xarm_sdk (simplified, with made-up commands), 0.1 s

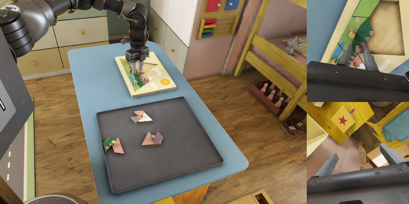R 416 -456 382, 0 0 -100, 0 100 0, 110. L 367 680 46, 0 -1 -100, 69 72 0, 32. Base. Camera 493 -246 731, -2 72 -70, 99 9 6
right.set_servo_cartesian([416.1, -456.4, 381.9, 180.0, -0.1, -180.0])
right.set_gripper_position(850)
left.set_servo_cartesian([366.9, 680.4, 45.9, -179.9, 0.4, 136.4])
left.set_gripper_position(251)
base.move(0.0, 0.0, 0.0)

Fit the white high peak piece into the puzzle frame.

right.set_servo_cartesian([415.9, -456.9, 381.7, 180.0, 0.0, -180.0])
left.set_servo_cartesian([368.3, 672.3, 70.5, -179.9, 0.4, 136.4])
left.set_gripper_position(254)
